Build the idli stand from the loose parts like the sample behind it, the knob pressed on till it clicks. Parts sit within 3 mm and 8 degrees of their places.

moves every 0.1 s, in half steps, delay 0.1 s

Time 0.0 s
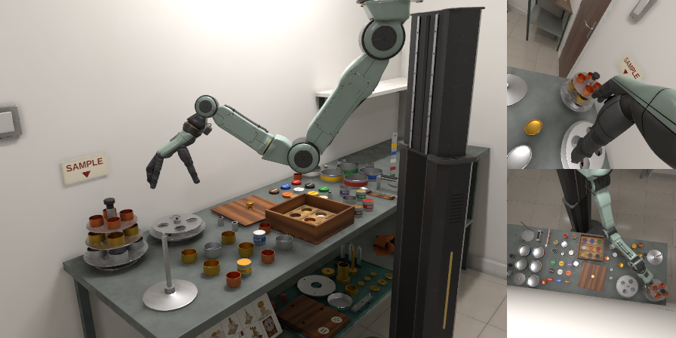C517 R435604576500600500402500481115t519487648i527625649m505626650r484626645e539587576

hold
Rm500498500
Ri497500500m500477498r500488501
Ri495500500m501448482r500451492
Ri493500499m502436455r502430465
Rm502454450r503441438
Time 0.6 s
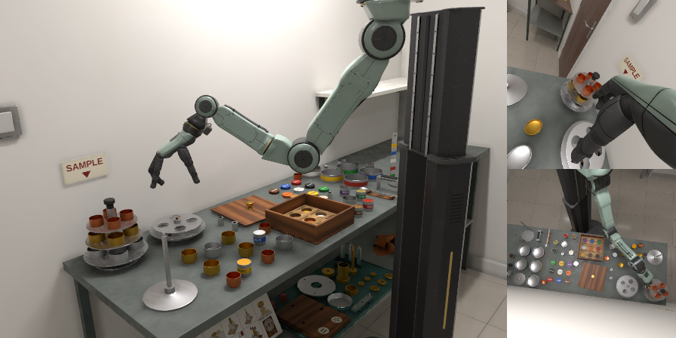C517 R435604576500600500402500481099t519487648i523624649m506585640r483592643e539587576

Rm502480464r504472445
Rm501495486
Rm500498492r500500491
Ri500501500m500500494
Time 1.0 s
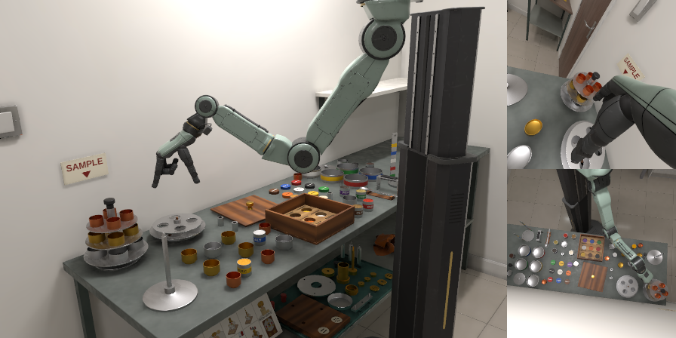C517 R435604576500600500402500481081t520487647i520621650m508553595r487548581e540587576

R501508489500502500500t500503501i500497500m500500496
R504520472497506500500t500507501i500494500
R507536450494514499500t500510501i500491500
R511550429492520499500t500511500i500490500
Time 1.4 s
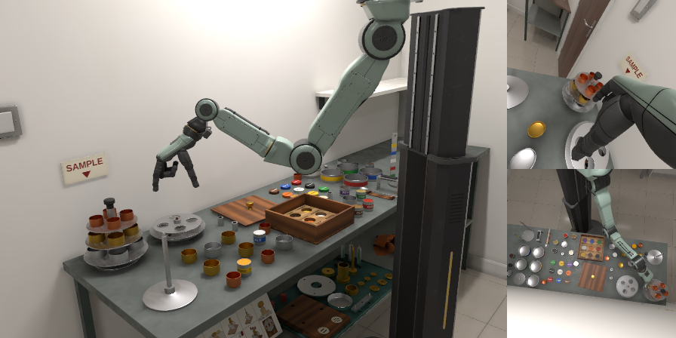C517 R436607572500600498401500484073t520492649i520616650m508553590r487548580e541588575

R511556419490524500500t500510500i500490500
R510560414490528500500t500510500i500489500
R512562413488532501500t500511500i500489500
R513562415487534503500t500511500i500489500
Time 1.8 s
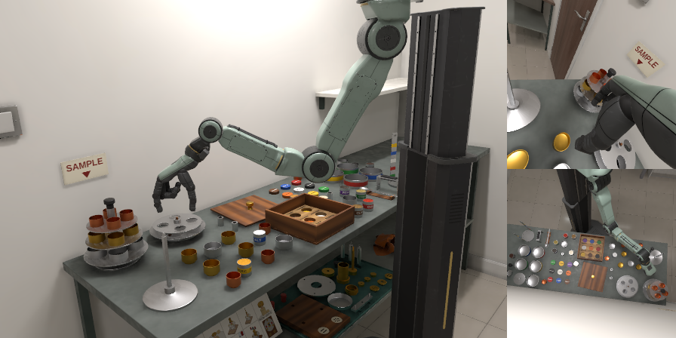C517 R438620554500600491400500504053t520505649i520602650m508552590r487548580e548592567

R514560416487532503500t500511500i500490500
R513562415487530503500t500510500i500495500
R511564419488528504500t500510500i500495500
R511566426491526504500t500504499i500493499m500500499r500500499
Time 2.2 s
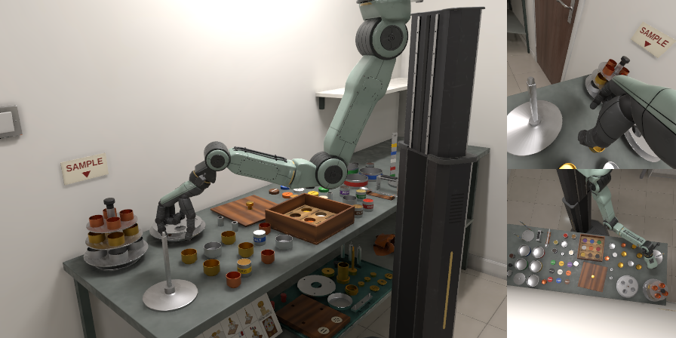C517 R441634535495598482404500528034t520519649i520592650m508552590r487548580e555595560

R507558444492520503500t501520496i502475495m500500497r500500497
R504546466494512502500t500499500i500499500m500501500r499500500
R503528485497506502500t500500501i500502501m500500501r500500501
Rt499493502i498512502
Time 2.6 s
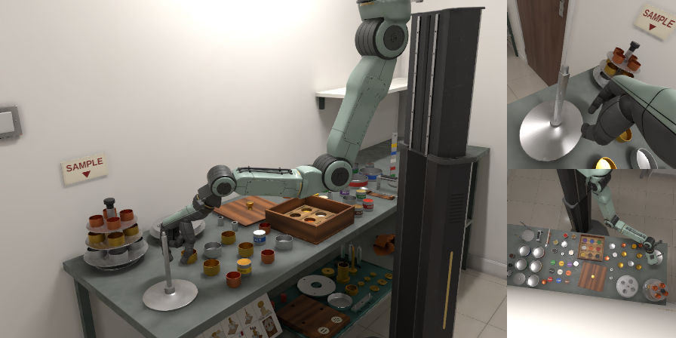C517 R442646524491597478408500540019t520528648i521580649m508553588r486548579e558596556

hold
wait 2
Ri500501500
hold
hold
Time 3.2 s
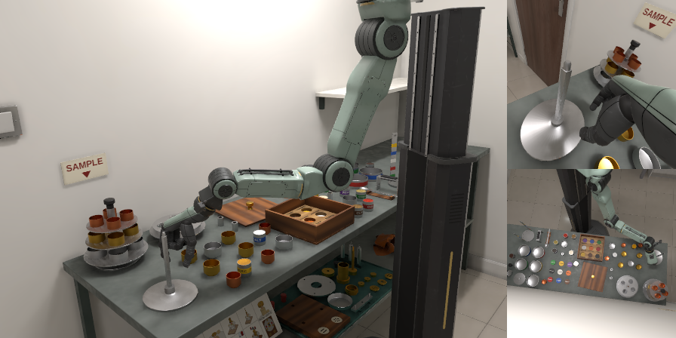C517 R442646524490597478409500541027t519524649i520588650m508552589r487548580e559596556

R500500500
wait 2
R498498514500504500500
R497496535498508501500
R493494560497516500500
R492492584496524501500
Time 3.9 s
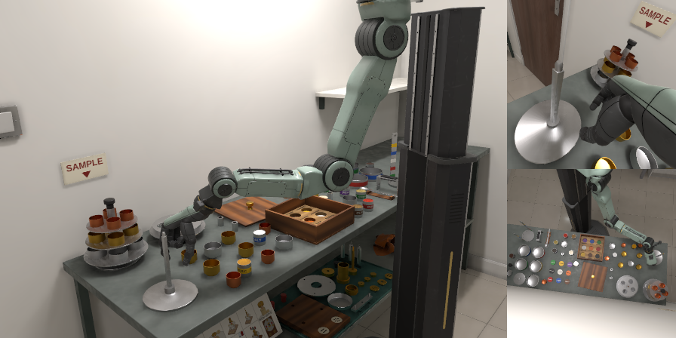C517 R442646527489597478410500543027t519524649i520588650m508552589r487548580e559596557

R490490596497530502500
R490488599497532502500
R490488596498534504500
R491490590498536504500
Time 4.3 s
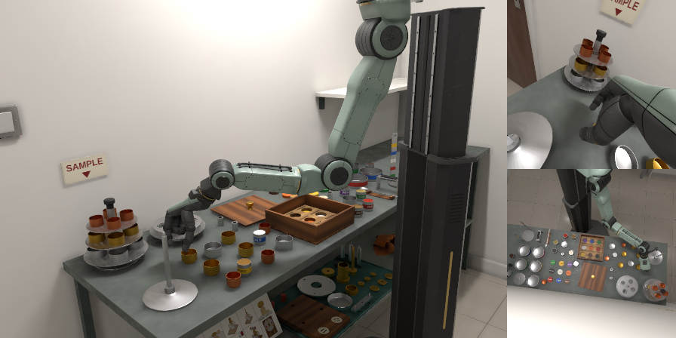C517 R439644547483596478421501561027t519524649i520588650m508552589r487548580e560597561

R491492587498536504500
R491490587498536504500
R491490587498536504500
R490490589498536504500
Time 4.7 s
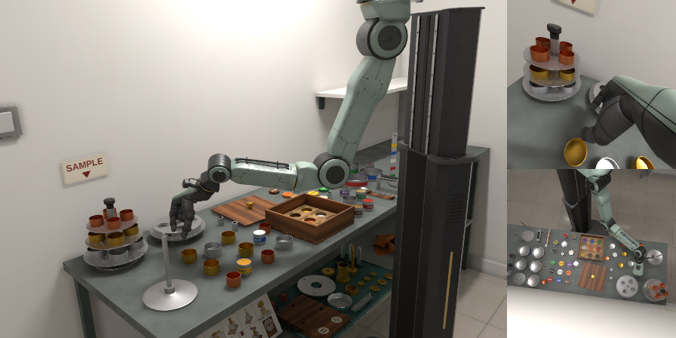C517 R437642567475595481440500580027t519524649i520588650m508552589r487548580e558596565

R489490591498536504500
R490492596501534504500
R490496596501532504500
R490504593500530503500
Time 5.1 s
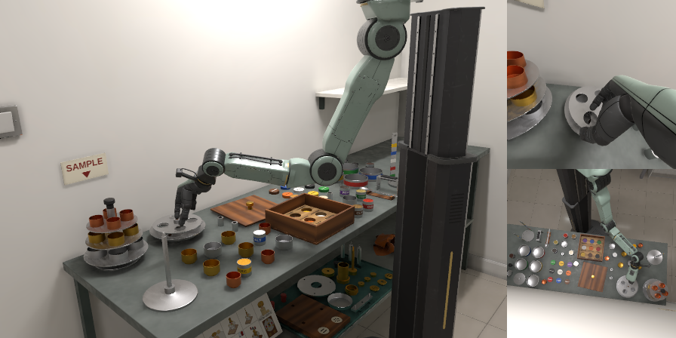C517 R434639588467593487464500593027t519524649i520588650m508552589r487548580e554595568

R492516572500522503500
R495526539501512502500
R498524514
hold
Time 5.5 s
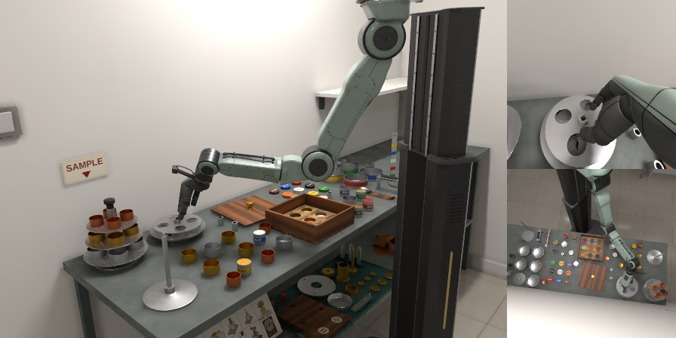C517 R432643604464593492480501598027t519524649i520588650m508552589r487548580e549592572

hold
R502500499500502500500
hold
hold
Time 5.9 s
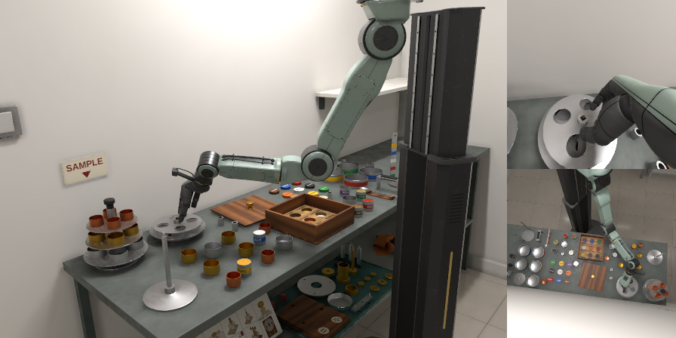C517 R433644604463593493481500598027t519524649i520588650m508552589r487548580e549592572

R499500498t500501500
R494506499t500505500i500497500
R492514499t500506500i500496500
R490516500t500505500i500496500
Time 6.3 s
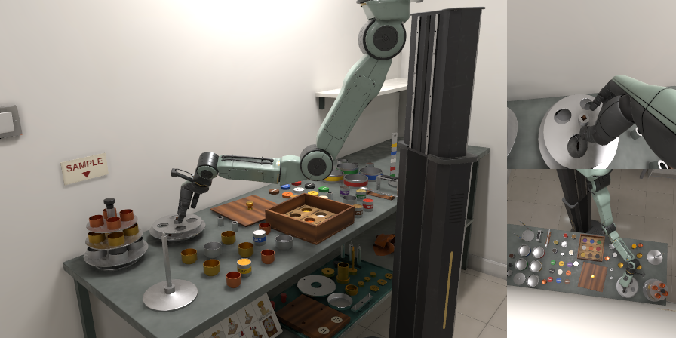C517 R432645604463593493481500598024t519527649i520587650m508552589r487548580e548592572

R490512500t500505500i500496500
R493508500t500504500i500496500
R496508501t500504500i500496500
Rt500505500i501495500
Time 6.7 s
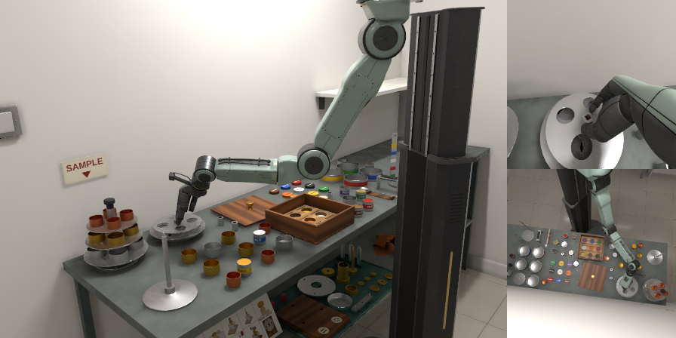C517 R430648604463593493481500598016t520532649i520583650m508552589r487548580e546591572

R500506500
Rt499505500i500495500
Rt500500499i500496500
Rt500503499i500499500
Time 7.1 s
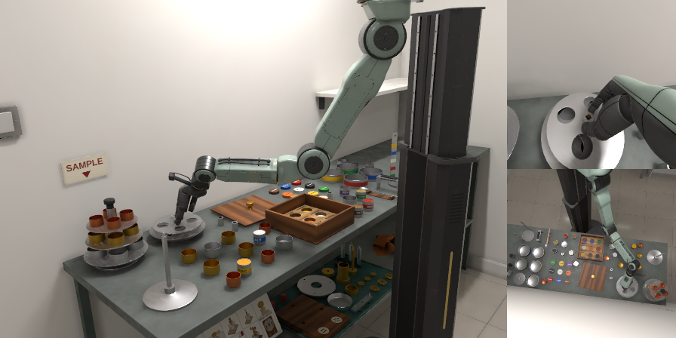C517 R430648604463593493481500598011t520535649i521578650m508552589r487548580e546591572

Rt501508497i501495498m500500498r500500498
Rt500514497i501491497m500500496r500500496
Rt500514497i501489497
R501502502m500500496r500500496
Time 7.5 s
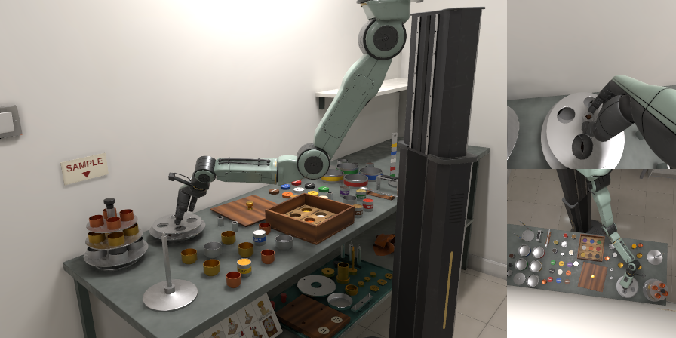C517 R430648604463593493481500598009t520536648i521577649m508552587r487549577e546591572

R501490502m500500496r500500497
R501474502m500500496r500500497
R500456500t501510497i501490497m500500496r500501497
R502446503t501509498i501492498m500500496r500501497
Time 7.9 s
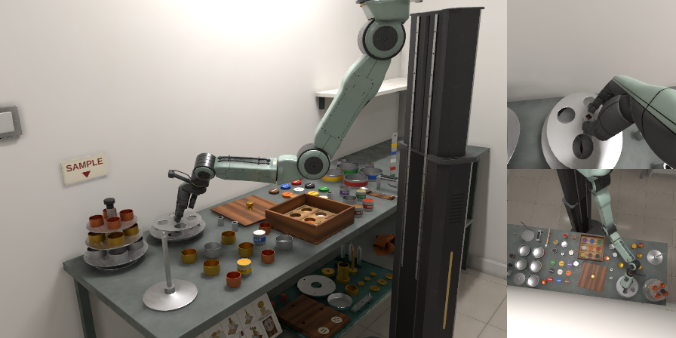C517 R430644604464593493481500598008t519537649i521577650m508553582r487549573e546591572

R519450521t501510497i501490497r500501497
R540462542t502512497i502489497m500500497r500501497
R557478562m500501497
R569486573r500501498
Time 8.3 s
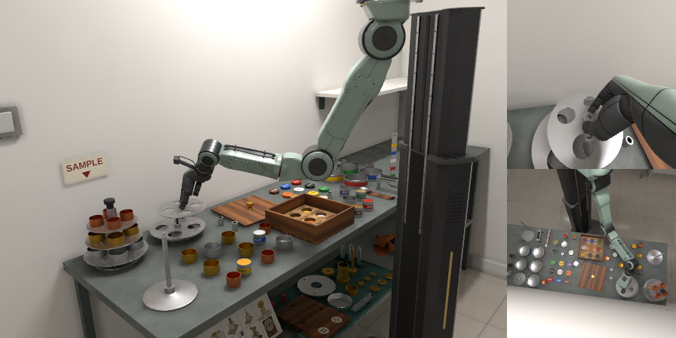C517 R436635610463593493481500598009t519537649i521577650m508553578r487550569e550593574

R572492578r499501498
R572496578
R572498578
R572498578
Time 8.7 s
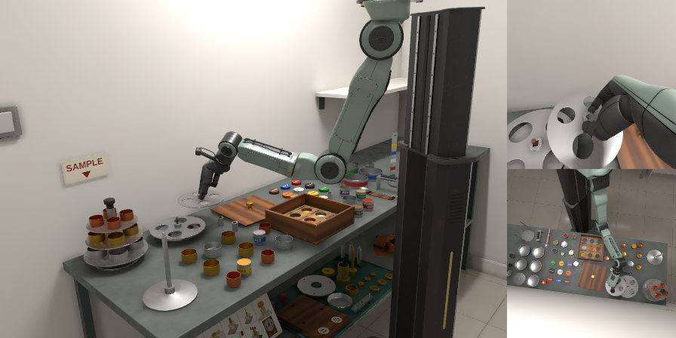C517 R451633628463593492481500598009t520537649i521577650m508554576r486551567e562597578

R572496578
R573496575
R573496575
R572496578
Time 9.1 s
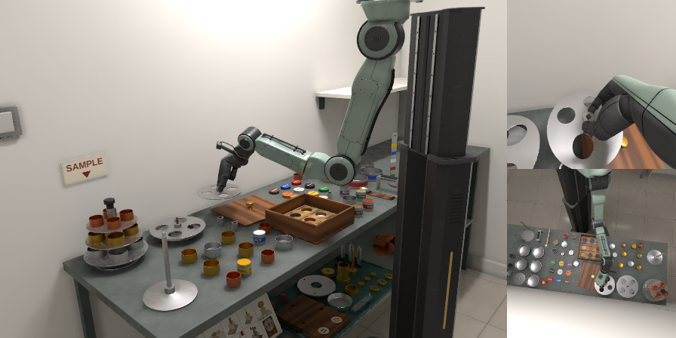C517 R468633645463593492481501598009t520537649i521577650m508554576r486551567e571600580

R572498578
R572498578
R572498578
R572496578
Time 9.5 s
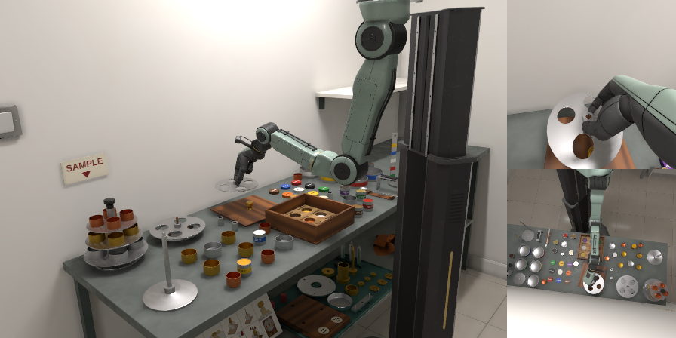C517 R484632663463593492481501598009t520537649i521577650m508554576r486551567e577601582

R571498577
R573502575
R569512573
R561524567
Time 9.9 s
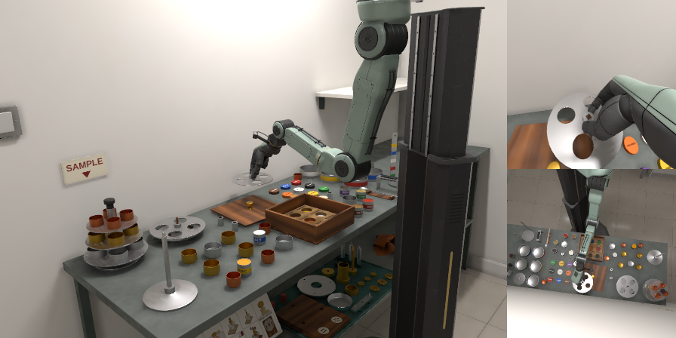C517 R500632680463593492481500598009t520537649i521577650m508554576r486551567e580600587

R539542541
R515558513
R502566499
R498562497
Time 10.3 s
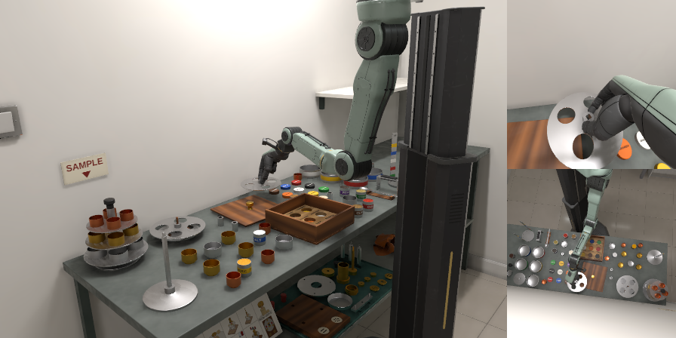C517 R507643687463593492481501598009t520537649i521577650m508554576r486551567e582600590

R499554498
R500542500
R502522499
hold
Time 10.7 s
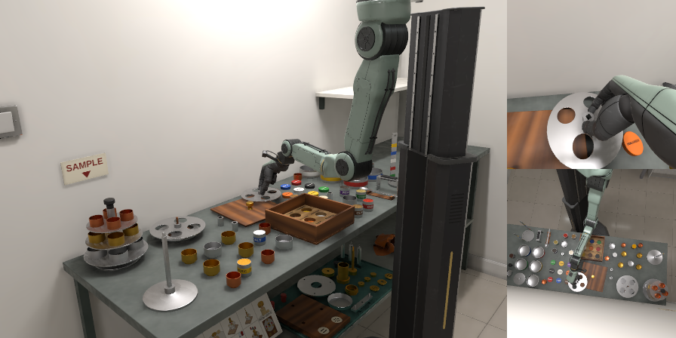C517 R506654687463593492481500598009t520537649i521577650m508554576r486551567e582600589

R500498500
hold
hold
hold
R500502500498500501500
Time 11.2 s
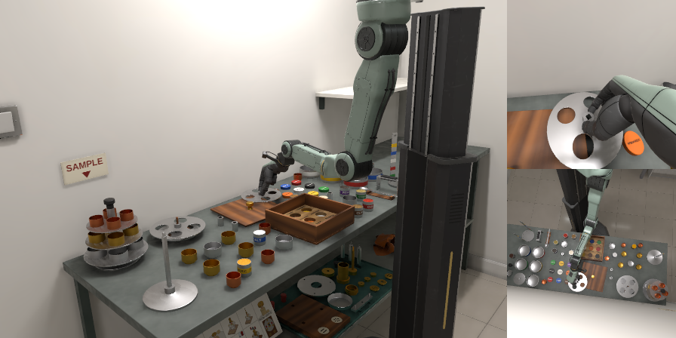C517 R506654687463593493481500598009t520537649i521577650m508554576r486551567e582600589

R500506500
R500510500
R500510500
R500506500
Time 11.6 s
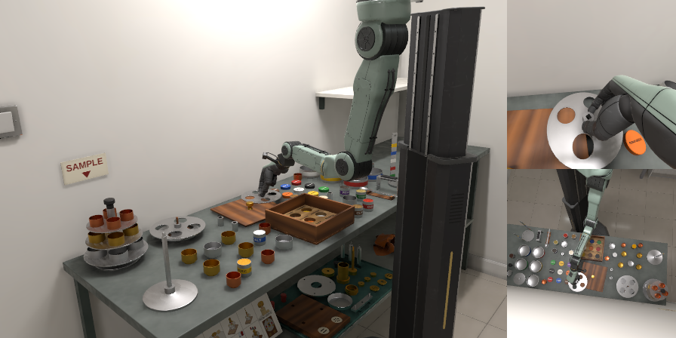C517 R506656687463593492481501598009t520537649i521577650m508554576r486551567e582600589

R502506499
hold
hold
R500500500
hold
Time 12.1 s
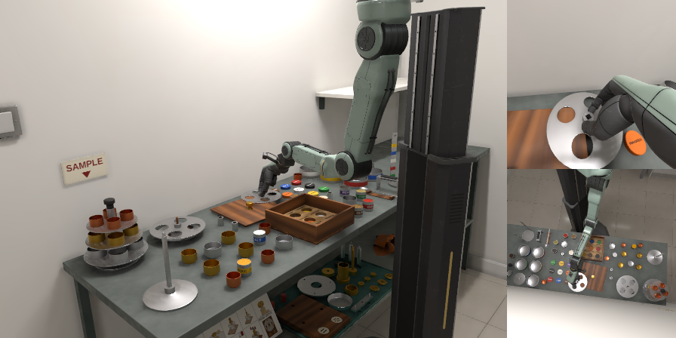C517 R506656687463592492481501598009t521537649i521577650m508554576r486551567e582600589

hold
hold
R500502497t500510497i501490497
R500506497498500501500t500504499i500495499
Rt500499500i501500500
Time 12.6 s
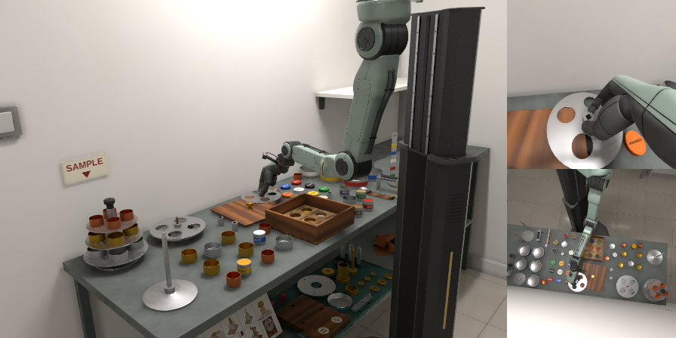C517 R506656687463593492481501598009t520537649i521577650m508554576r486551567e582600589

R502504499i500501500
R502502499t500499500
R500496500t500499500i500501500
R500478500t500498500i500502500
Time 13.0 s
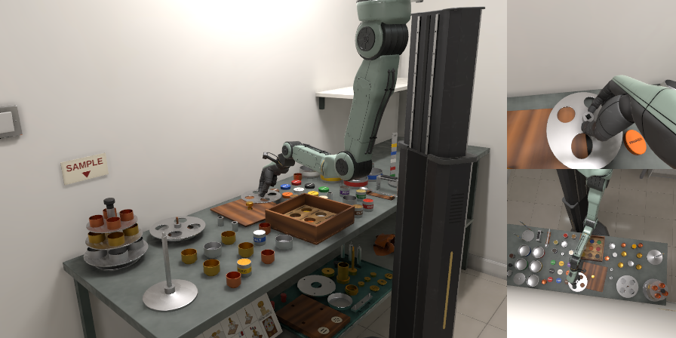C517 R506656687462592491481502598011t521536649i521579650m508554576r486551567e582600589

R499456498t499493500i499506500m500500502r500499502
R499432496500498500500t499490500i499509500m500499507r500499506
R493418490500496500500t499491500r501498509
R469434469500492500500m500500507r501498508
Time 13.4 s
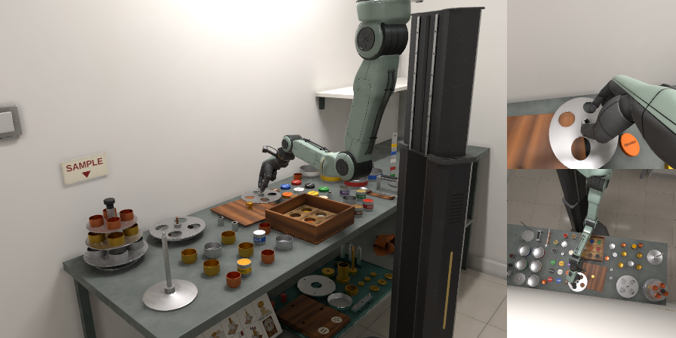C517 R506647687462592491481501598020t520529649i520584650m508553578r486550569e582600589

R442464441500486500500m500500507r500499506
R430484428500482500500m500500506r500500504
R427492425500480500500
R429498426498480501500r500500501
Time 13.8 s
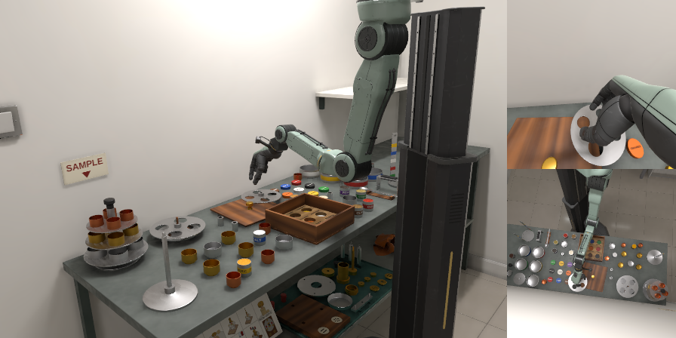C517 R496637676464592489472501596027t519524649i520588650m508552588r486549578e580600587

R429500426498478501500
R429500426500476500500m500500501
R429500426500476500500
R429500426498476501500
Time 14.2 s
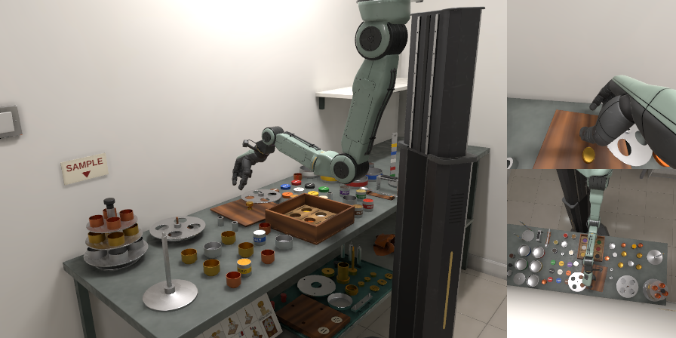C517 R480637659466593483456501590027t519524649i520588650m508552589r486549579e577600585

R429500426498476501500
R429500426501474502500
R429502426501474502500
R429500426498476501500
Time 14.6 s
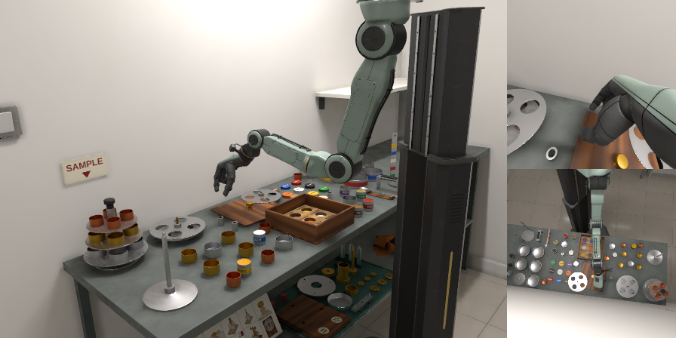C517 R464637642470593478440500580027t519524649i520588650m508552590r486549579e572599584

R427500425498476501500
R427500425500478500500
R429502426500480500500
R429504426500480503500
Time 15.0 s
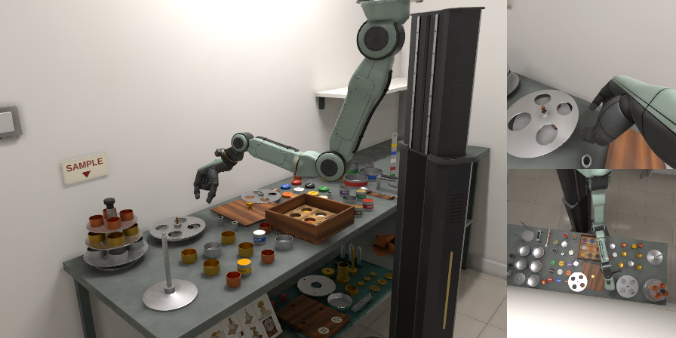C517 R448637625475593473427501568027t519524649i520588650m508552590r486549579e564597584

R431510429500482503500
R442524441500486500500
R459538456500490500500
R477544477
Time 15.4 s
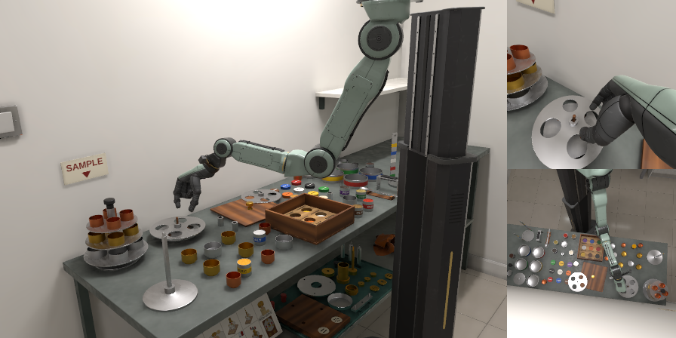C517 R434640610479593470418500558027t519524649i520589650m508552590r486549579e554593583

R494540495
R502522503
R502506503
hold
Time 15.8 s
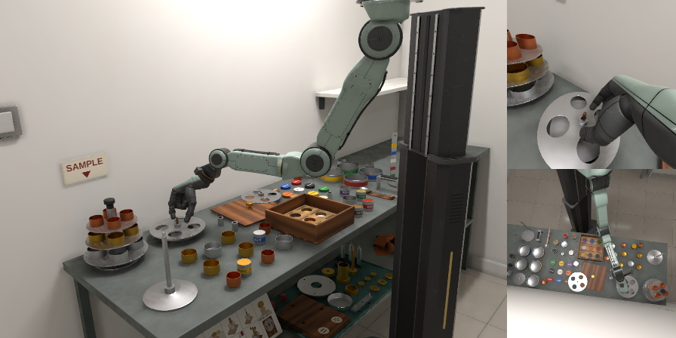C517 R431648607479593469417500556027t519524649i520589650m508552590r486549579e552593583

hold
hold
R498508497t500503500i499497500
R495514494t500505500i500495500
R494516492
